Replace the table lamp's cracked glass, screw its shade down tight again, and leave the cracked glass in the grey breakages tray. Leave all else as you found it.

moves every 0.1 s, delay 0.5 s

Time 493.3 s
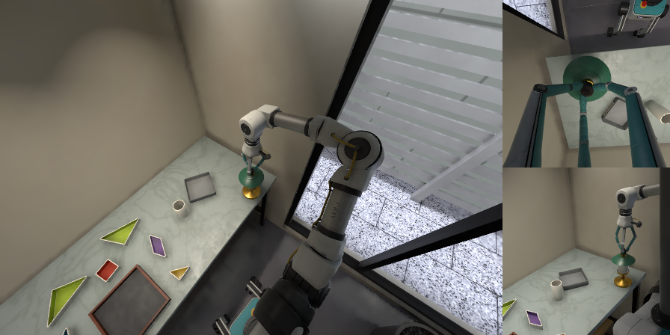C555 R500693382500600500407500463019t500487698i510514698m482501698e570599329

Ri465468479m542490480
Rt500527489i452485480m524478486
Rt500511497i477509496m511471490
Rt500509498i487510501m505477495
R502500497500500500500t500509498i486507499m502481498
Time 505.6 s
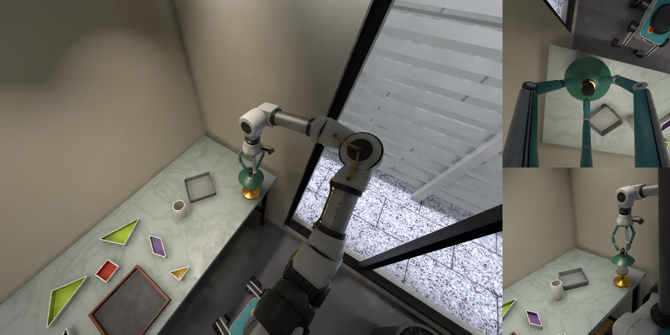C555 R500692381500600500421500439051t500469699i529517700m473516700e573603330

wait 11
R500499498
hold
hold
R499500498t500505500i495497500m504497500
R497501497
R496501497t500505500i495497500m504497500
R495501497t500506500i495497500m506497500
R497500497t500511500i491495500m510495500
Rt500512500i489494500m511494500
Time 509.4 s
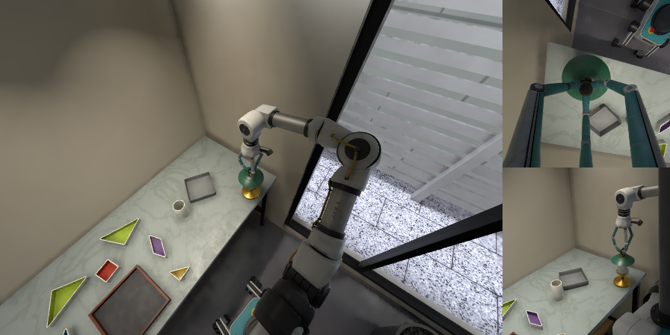C555 R499694381500600500423500436021t500482698i514508698m485507699e572603331

hold
Rm525490491
R500503498500498500500
hold
hold
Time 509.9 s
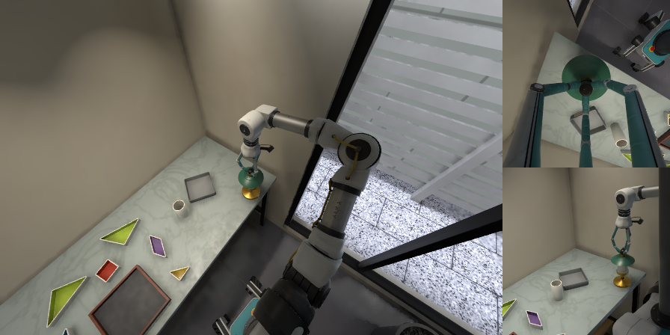C555 R499694381499600500443500418021t500483698i514508698m485507698e573605332

R500501498500492500500t500517494i479486491m524490491
R500499498500482500500i480486491m522491491
R500499498500464500500t500516495i481487492m522492492
R500499498500448500500
R500499498500436500500t500515495i481488492m520492492
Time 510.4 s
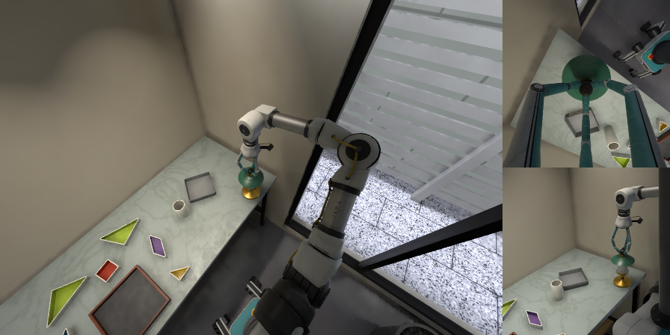C555 R499694381500600500450500414021t500483698i514508698m485507698e573606333

R500499498500431500500
R500499498500429500500i481488493m519492493
R500499498501428500500i481489493
R500498498501428500500e506520509
R500498498500428500500
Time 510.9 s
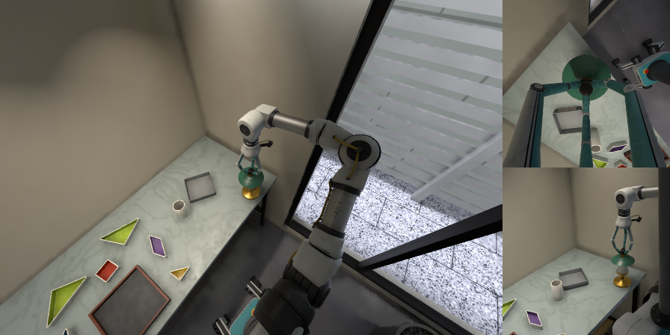C555 R499694381500600500479500402021t500482698i515508698m486508698e574608333

R500498498500429500500t500511497i484490494m515493495
R500498498500429500500t500509498i486491495m513494496
R500498498500428500500t500511497i484490494m515492494
R500498498500428500500t500509497i487492495m512494495
R500498498500428500500t500511497i485491494m514493495
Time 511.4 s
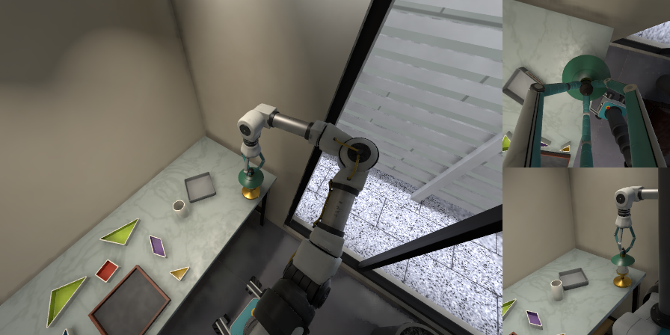C555 R499693380500600500568500427021t500483698i515508699m486509698e577614336

R500498498500428501500t500512496i483489493m517492493
R500498498500428501500t500514496i481488492m519491493e504515505
R500498498500428500500
R500497498500429500500t500513496
R500497498500429500500
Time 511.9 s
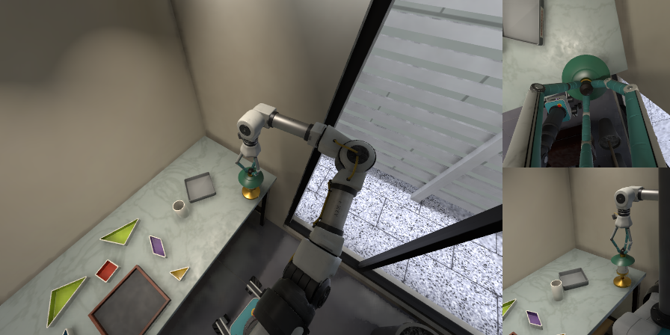C555 R499693380500600500599500517022t500483698i515508699m486509699e577619338

R500497498500429500500
R500497498500432500500t500510497i486490495m514493495
R500497498500450500500t500503499i495497498m505497498
R500497498500475500500t500499500i501500500m499500500e501508503
R500498498500511500500t500499500i501500500m499501500
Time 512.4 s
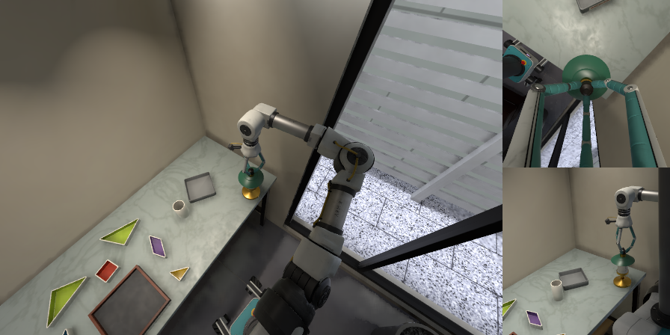C555 R499693380500600500540500591021t500483698i515509699m486509699e578623340

R500498498500540500500t500498500i502500500m499501500
R499498498500559500500t500498500i502501500m499501500
R499498499500568500500t500496500i503502500m497502500
R500499499500571500500t500498500
R500499498500572500500t500498500i503502500m497502500e500496498
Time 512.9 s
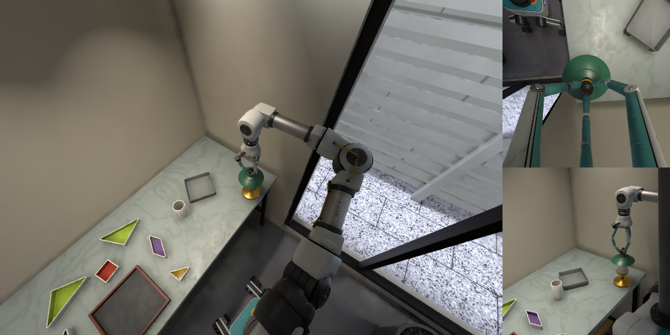C555 R499693380500600500464500593024t500482698i515510699m484509699e579625340

R500499498500572500500t500498501m498501500
R500499498500572500500t500497501
R500498499500572500500i501500500m499500500
R500498498500573500500
R500498499500573500500e499493497
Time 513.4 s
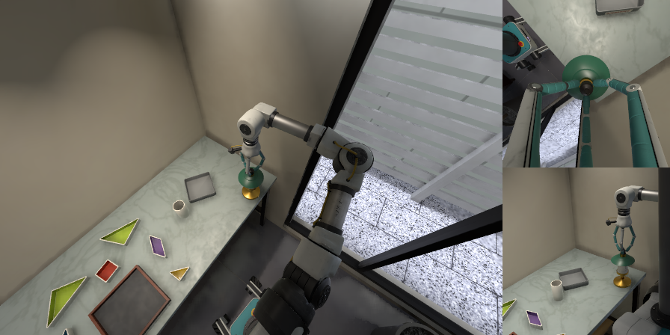C555 R499693380500600500533500594032t500478698i519511699m481512699e578623340

R501499498500572500500
R500499498500572500500
R500499498500572499500
R500498498500572499500
R500498499500572500500e496489496
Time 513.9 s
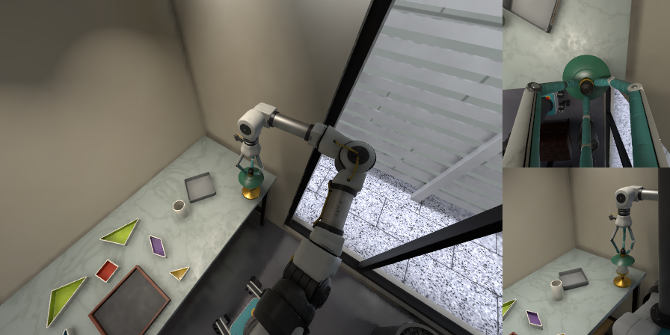C555 R499693380500600500597500524037t500475699i522512699m479513699e578619338

R500498499500573500500
R500499498500573500500
R500499499500572500500
R500498498500572500500
R500498498500572500500e492485493
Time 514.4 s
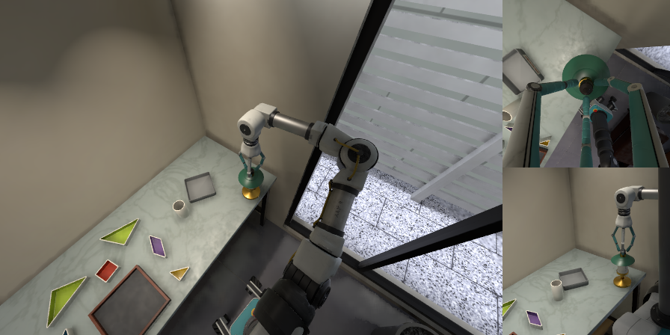C555 R499693380500600499573500431037t500475699i522512699m479513699e577615336

R500498498500572500500
R500498498500572500500
R500499499500572500500
R500499499500573500500
R500498499500569500500t500503500i498499500m502499500e486482491
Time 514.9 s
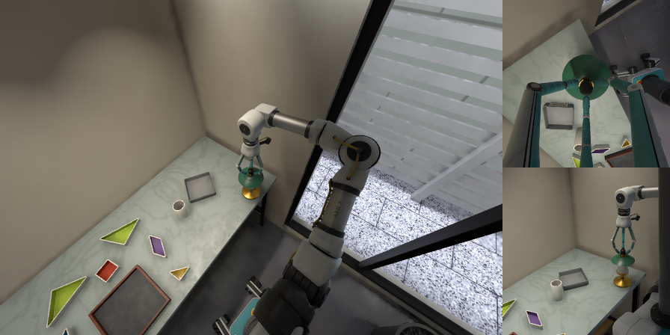C555 R499693380500600500482500402037t500475699i522512699m479513699e575608334

R500498499500551500500t500505500i496498500m504498500
R500498499500529500500t500505500
R501499498t500505500i496498500m504498500
Rt500505500i496498500m503498500
Rt500501500i496498500m503498500
